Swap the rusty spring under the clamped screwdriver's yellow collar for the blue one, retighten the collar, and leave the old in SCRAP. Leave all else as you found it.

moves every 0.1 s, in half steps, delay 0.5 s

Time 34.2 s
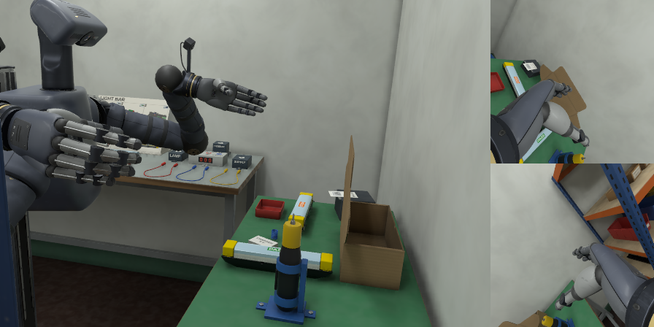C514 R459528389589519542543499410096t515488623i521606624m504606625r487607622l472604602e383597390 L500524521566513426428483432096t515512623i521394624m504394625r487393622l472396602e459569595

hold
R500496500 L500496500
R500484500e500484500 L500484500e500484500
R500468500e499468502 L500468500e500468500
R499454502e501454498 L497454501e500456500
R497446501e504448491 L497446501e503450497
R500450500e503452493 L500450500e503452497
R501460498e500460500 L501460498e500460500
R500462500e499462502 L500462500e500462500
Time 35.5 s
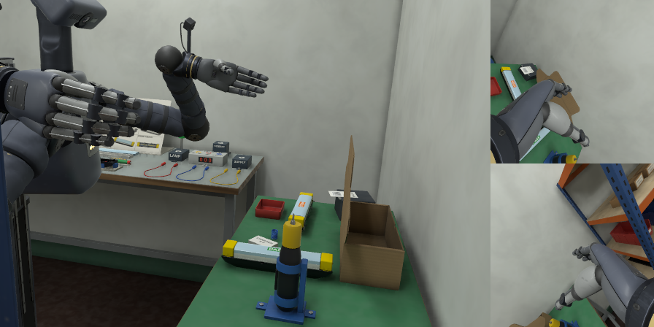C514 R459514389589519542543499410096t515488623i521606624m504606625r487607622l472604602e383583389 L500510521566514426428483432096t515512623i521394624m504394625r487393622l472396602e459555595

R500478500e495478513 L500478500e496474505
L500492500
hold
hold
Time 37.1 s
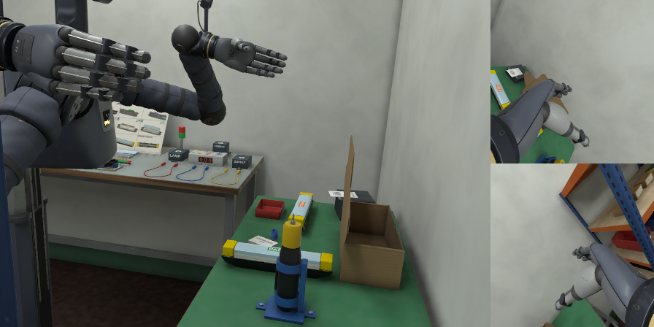C514 R467503385591520536537499407096t515488623i521606624m504606625r487607622l472604602e390572391 L517499514561514422424483437096t515512623i521394624m504394625r487393622l472396602e480543591

hold
hold
hold
R496498500
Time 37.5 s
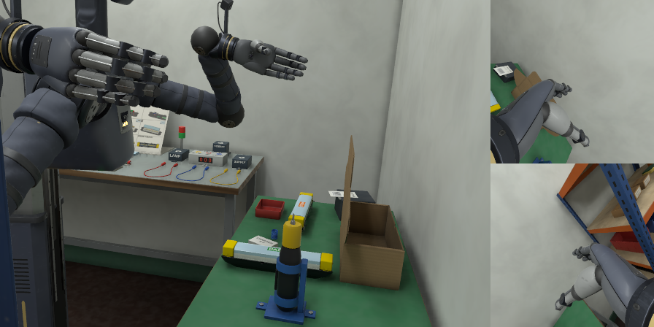C514 R467502384592519534535498406096t515488623i521606624m504606625r487607622l472604602e392572392 L519498511560513421423483439096t515512623i521394624m504394625r487393622l472396602e486543589

hold
hold
hold
hold
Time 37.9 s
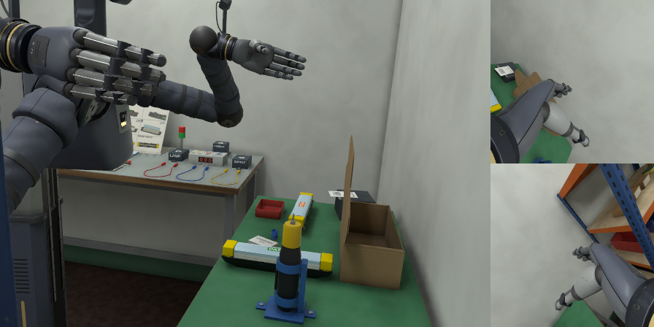C514 R468503384592519534535499406096t515488623i521606624m504606625r487607622l472604602e392572392 L521499511560514421423483439096t515512623i521394624m504394625r487393622l472396602e486543589

Ri501500500r500487501l500497502
Ri502500500m501500500r500460494l502476507
Ri502500500m502500500r502439468l506444494
Rm502500500r503449451l507439465
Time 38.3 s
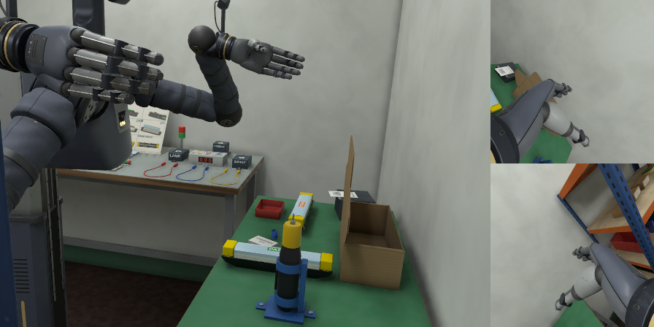C514 R468502384592519534535499406096t515488623i521606624m504606625r487607622l472604602e392572392 L520498511560514421423483439096t515512623i521394624m504394625r487393622l472396602e486543589

Rr502476453l504462454
Rr501495474l501490464
Rl500501488
Rl501500498
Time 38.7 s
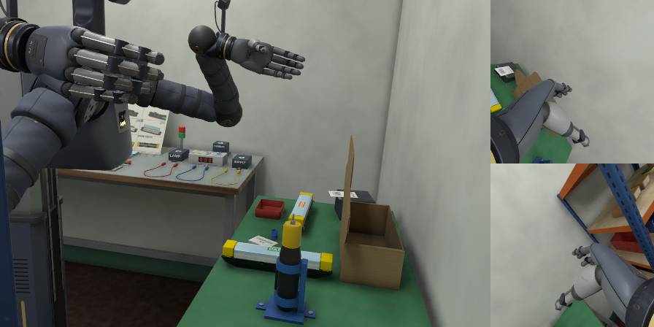C514 R468502384592519534535499406096t515488623i523605624m505606625r487565614l474576609e392572392 L520498511560513421423483439096t515512623i521394624m504394625r487393622l472396602e486543589

Rr500500499l501500498 Lm500503500
Rl501500498 Li498500500m500520498r500513502l500503502
Li496500500m500547483r501546492l502524507
Rl500501499 Li495500500m502556459r502561468l506556494
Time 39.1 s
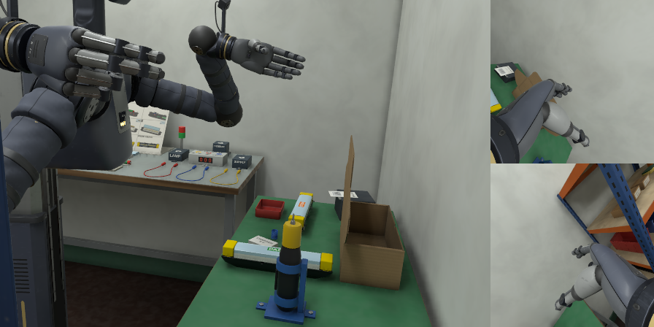C514 R468502384592519534535499406096t515488623i523606624m506606625r490540567l478538562e392572392 L520498511560514421423483439096t515512623i521394624m504394625r487393622l472396602e486543589

Lm502539454r502550450l507561465
Li498500500m502516467r501520456l504538454
Lr501504475l501510464
Ll500499488
Rt500502501i501497501m500498500 Ll501500498
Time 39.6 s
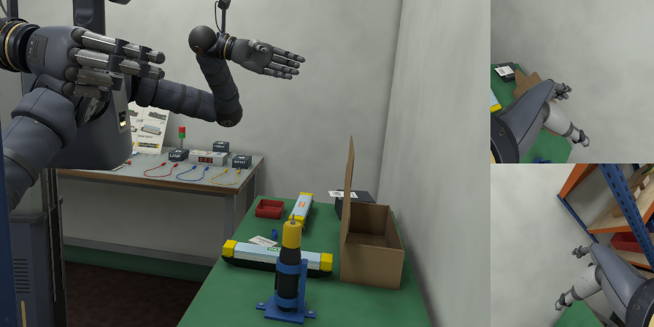C514 R468502384592519534535499406096t515488623i523606624m506606625r490540566l479538561e392572392 L520498511560514421423483439091t515512623i519394624m504417622r488411623l472402606e486543589

R507496498500500496500t500510501i501487501m500490500 Lr500500498l501500498
R520490497501498492500t500511501i500485501m500488500 Ll501500498
R543478493502496484500t500513501i500488500m500488500
R566466489502496473500t500512500i500490500m500488500 Ll500499499
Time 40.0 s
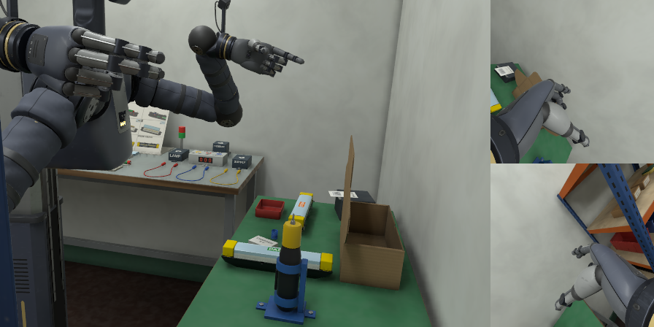C514 R468502384592519534535499406096t515488623i523606624m506606625r490540566l479539560e392572392 L520498511560514421423483439071t515512623i516395624m506457575r490459569l478462563e486543589

R588454489501494464500t500511500i500496500m500489500
R603446495500492457500t500505500i500496500m500495500
R609440506497492454500i500500499
R608438520491492456500t500511499i500494499m500496499r500500498l500500498
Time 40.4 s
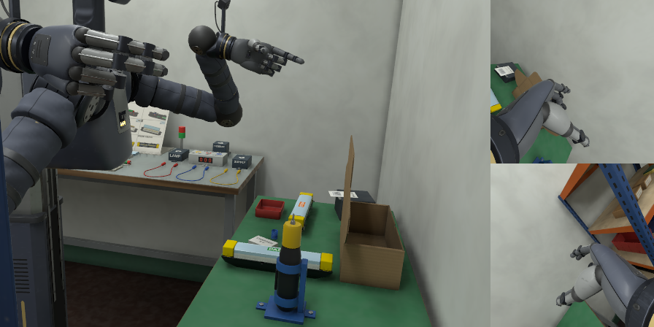C514 R471501383592515535536497407081t515498624i524592626m506596625r490540566l479539560e395572391 L520498511560513421423483439072t515512623i516395624m506457575r490460566l479462561e486543589

R601438539486492458500t499500500i500499500m500499500r500501500l500500499
R594438556484490459500t499500500m500499500r500500501
R585442574480490462500t500496500r500500501
R576446587475490465500l501500501
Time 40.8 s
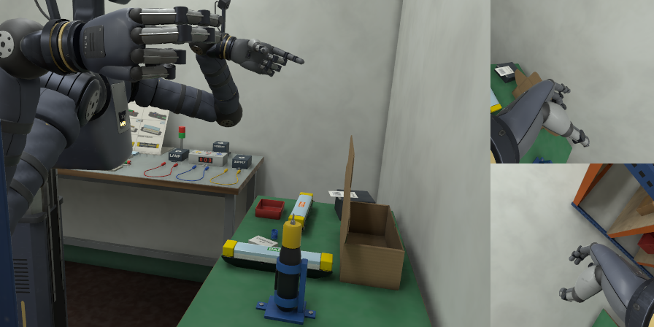C514 R488491382592493540539489409062t515509624i524586626m506585625r490540566l479539560e402572389 L520498511560514421423483439072t515512623i516395624m506457575r490460566l479461560e486543589

R564450600471490465500
R553454606468490466500
R544464614467488470500
R535474619464486471500
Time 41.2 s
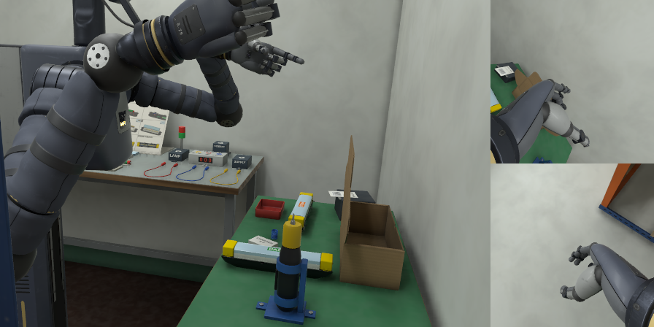C514 R512475392581468549539466414058t515511625i524584625m506584625r490540566l478539559e424568385 L520498511560514421423483439072t515512623i516395624m506457575r490460566l479461560e486543589

R528484622462486470500
R521494624460486471500
R514506624457484473500
R511518622454484474500
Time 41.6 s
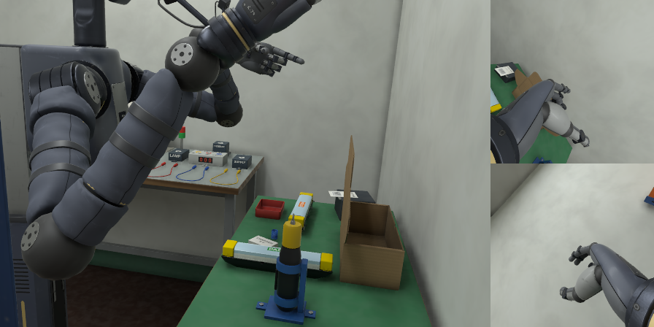C514 R524465414568462563533439428059t515510624i524584625m506584625r490540566l479539560e443564389 L520498511560514421423483439072t515512623i516395624m506457575r490460566l479461560e486543589

R506532618452484475500e529446492
R503546615449482478500e525444490
R501560608448482480500e524440492
R498570598445482481500e522442493
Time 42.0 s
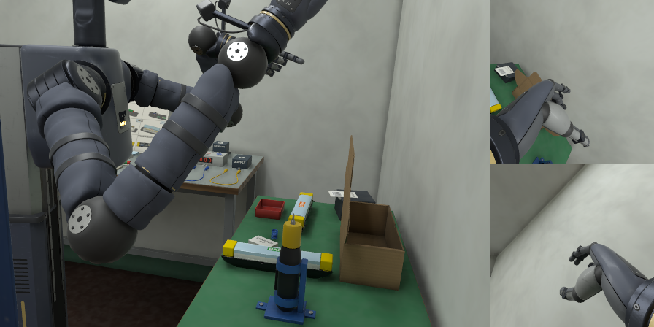C514 R529463441553470579524416452059t515510624i524584625m506584625r490540566l479539560e454557390 L520498511560514421423483439072t515512623i516395624m506457575r490460566l479461560e486543589

R495584584443480482500e522442498
R496596571439480485500
R498606551439480487500
R496614533437480491500
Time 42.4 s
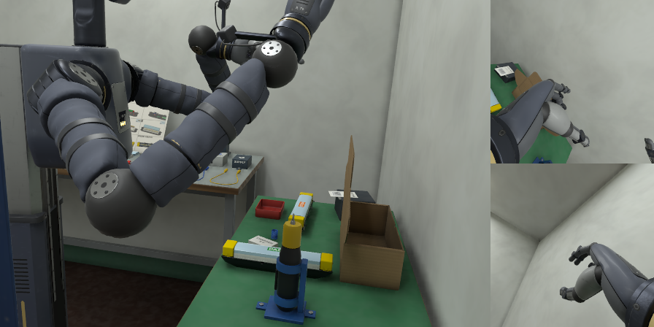C514 R530470464540489591513402483059t515510624i524584625m506584625r490540566l479539560e459548389 L520498511560514421423483439072t515512623i516395624m506457575r490460566l479461560e486543589

R496616509438482495500
R497616490437484497500
R497612469438486500500
R497606454441488503500
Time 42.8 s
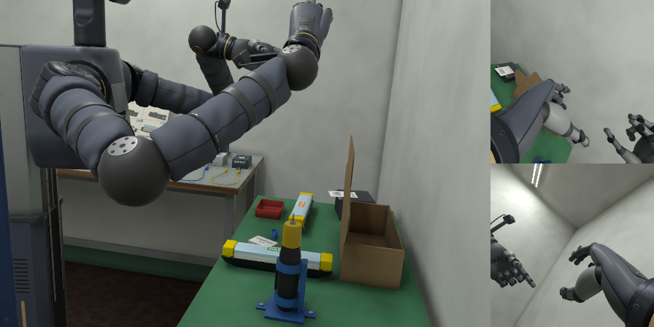C514 R529492484526528592497405530059t515510624i524584625m506584625r490540566l479539560e465534389 L520498511560514421423483439072t515512623i516395624m506457575r490460566l479461560e486543589

R495600440442490505500
R494596431443490508500
R493590424445492509500
R494586421445492509500
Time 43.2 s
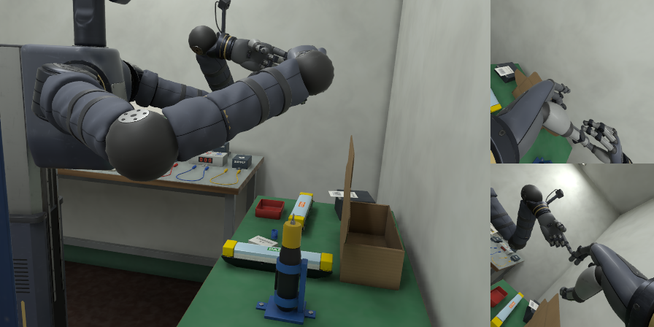C514 R528519484516567573487428568059t515510624i524584625m506584625r490540566l479539560e466527389 L520498511560514421423483439072t515512623i516395624m506457575r490460566l479461560e486543589

R494576422451494509500
R494568431458496509500
R496550449467496507500
R498532467479498505500
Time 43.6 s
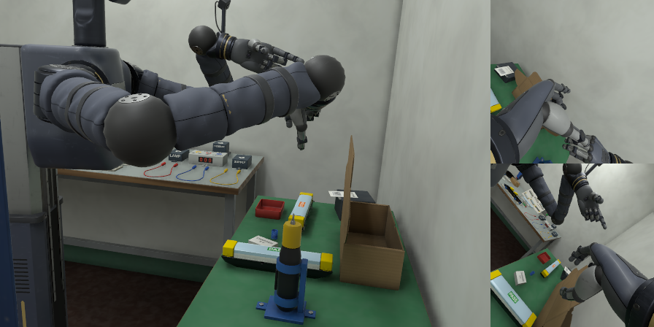C514 R527542469508591540483462591059t515510624i524584625m506584625r490540566l479539560e465523388 L520498511560514421423483439072t515512623i516395624m506457575r490460566l479461560e486543589

R498514484489498502500
R500504496
hold
R499500502
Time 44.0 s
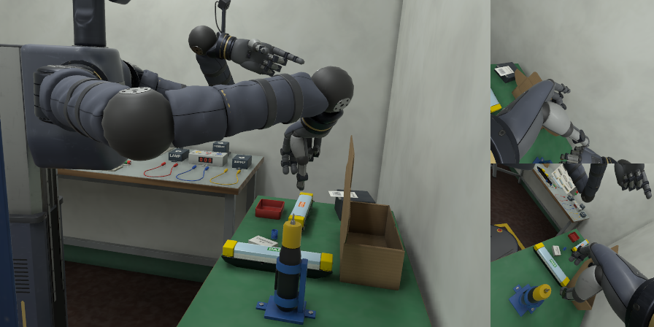C514 R525558452501600507481493598059t515510624i524584625m506584625r490540566l479539560e466522388 L520498511560514421423483439072t515512623i516395624m506457575r490460566l479461560e486543589

Rt500502500i500498500m500498500
R500502500500504500500t500503500i500499500m500499500
R500506500500510500500t501516499i499493500m500493499r500500498l500500498
R499514502500520500500t500503500i500497500m500497500r500500499l500499500
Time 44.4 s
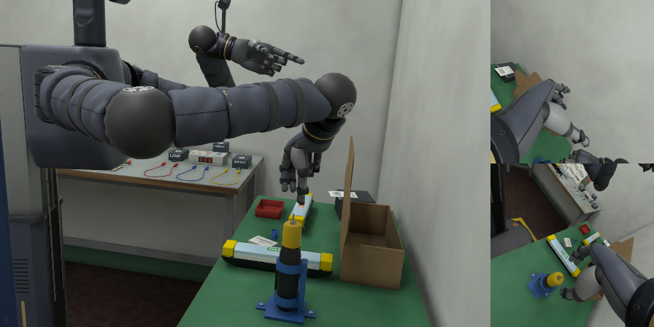C514 R525561448500600500479500598059t515510624i524584625m506584625r490540566l479539560e466522388 L520498511560514421423483439072t515512623i516395624m506457575r490460566l479461560e486543589

R497522501500532500500t501513498i500492499m500493499r500500499l500500499
R498532499502546501500t499494501i501500500m500500501r500500501l500500501
R500542500503558499500i500501500
R500550500501564498500t499492501
R497552501500564500500t500497500
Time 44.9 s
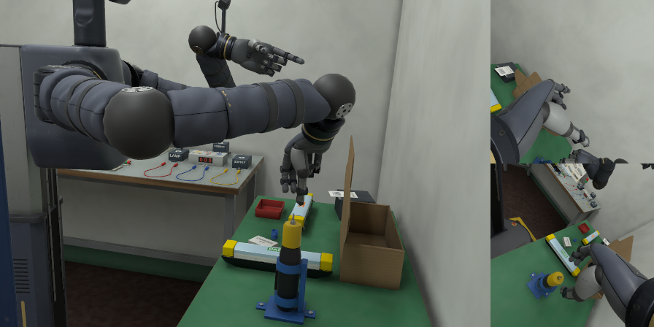C514 R525562449500600500485500599046t515518624i523580625m506580625r490540565l479539559e464522387 L520498511560514421423483439072t515512623i516395624m506457575r490460566l479461560e486543589

R497548501500556500500m500501500
R499540502500546500500
R502528501501532498500
R500518500500520500500
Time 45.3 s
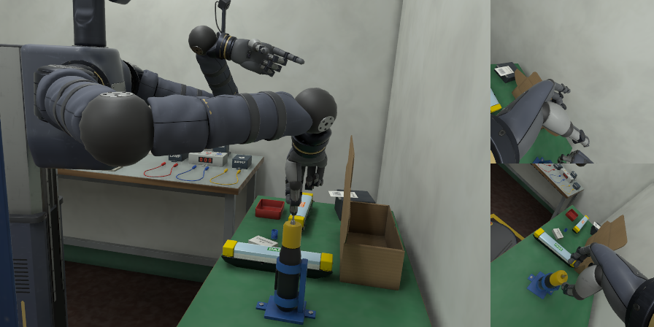C514 R525570449500600500521500598048t515516625i524578625m506578626r490540566l479539559e456524381 L520498511560514421423483439072t515512623i516395624m506457575r490460566l479461560e486543589

R498510499500512500500
hold
hold
hold
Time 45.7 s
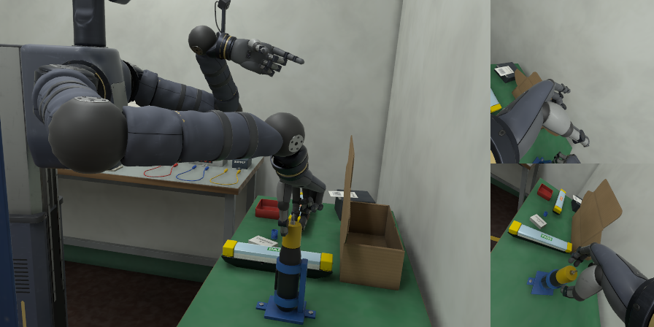C514 R525580449500600500557500582050t515514625i524579625m506579626r490540566l479539560e451525379 L520498511560514421423483439072t515512623i516395624m506457575r490460566l479461560e486543589

R501500503500498500500t500506500i500494500m500494500
R503502503t500502500i500499500m500498500
Rt501510499i500496500m500495499r500500499l500500499
Rt500503500i500497500m500496500r500501500l501500500
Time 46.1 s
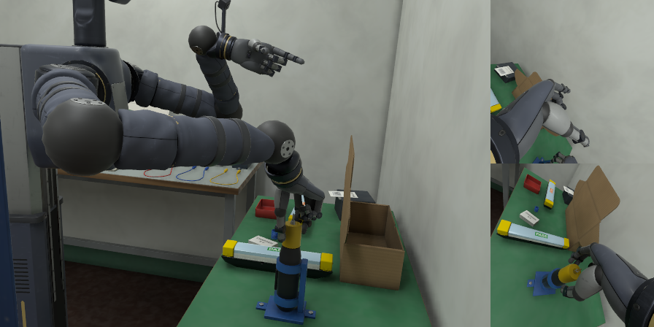C514 R525582449500600500563500578050t515514625i524579625m506579626r490540566l479539560e450525379 L520498511560514421423483439072t515512623i516395624m506457575r490460566l479461560e486543589

Rt500504500i500495500m500495500r500501500
Rt500503500i500495500m500495500r500500501l500500501
Rt500504500i500495500m500496500
Rt501511497i500495499m500495498r500500499l500500499
Rt502522494i499491498m500490496r500500497l501500497
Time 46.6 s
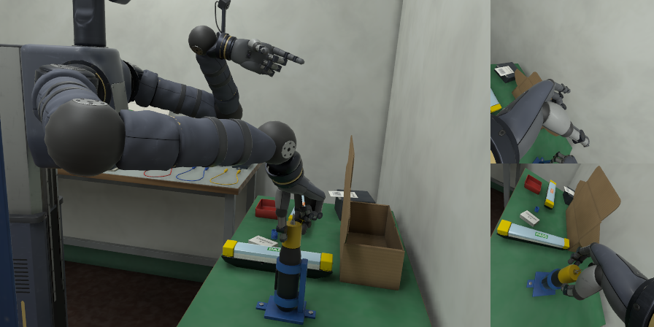C514 R526582449500600500562500579040t515520624i524575625m506575625r490540566l479539559e451525379 L520498511560514421423483439072t515512623i516395624m506457575r490460566l479461560e486543589

Rt502528491i498488497m500487495
Rr500500497l501500497
R502498501500496500500t502528490i498487496m500486495r500500497
R502498501500490500500t502529490i499485496m500485495r500500497l500500498
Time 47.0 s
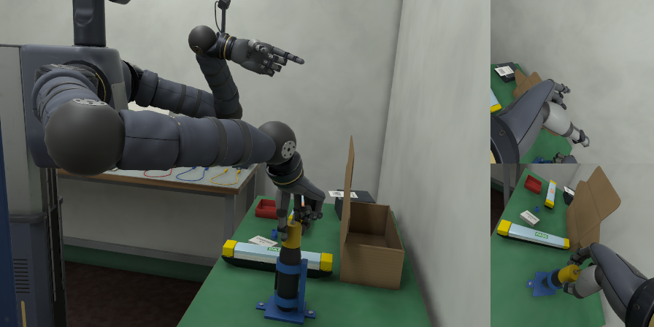C514 R525582449500600500562500579032t515523624i524569625m506570625r490540566l479539560e451525379 L520498511560514421423483439072t515512623i516395624m506457575r490460566l479461560e486543589

R502498501500478500500r500500497l500500498e509492504
R502498501500466500500r500500497l500500498
R499498502500448500500
R499498502500430500500t497530489i498486496r500501497l500501498
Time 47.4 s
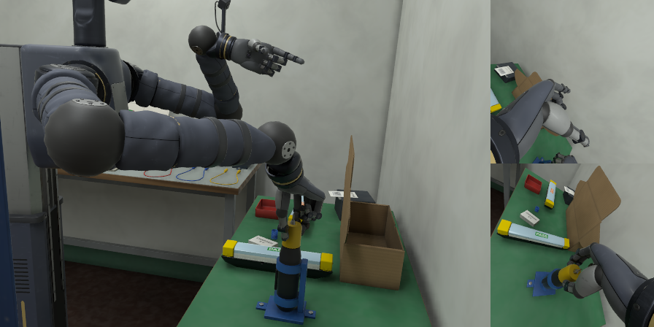C514 R525582449500600500561500579029t516525624i523569625m506570625r490540562l479539556e451526379 L520498511560514421423483439072t515512623i516395624m506457575r490460566l479461560e486543589

R499500502500408500500
R497500501500390500500t492529489l500501498
R499498502500382500500
R501500503500380500500i498487496r499501499l500501499
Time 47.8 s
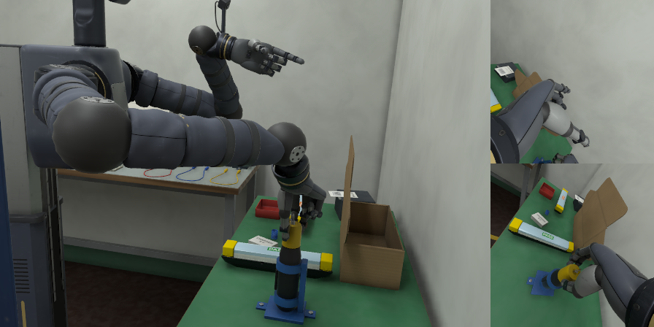C514 R526582449500600500545500589028t520525624i524568625m506568625r490540559l479539554e453525380 L520498511560514421423483439072t515512623i516395624m506457575r490460566l479461560e486543589

R501500503498382499500
R501500503498382499500
R500500504498382499500i498489497r500502499l500501500e559474574
R500500506498382499500e551442569
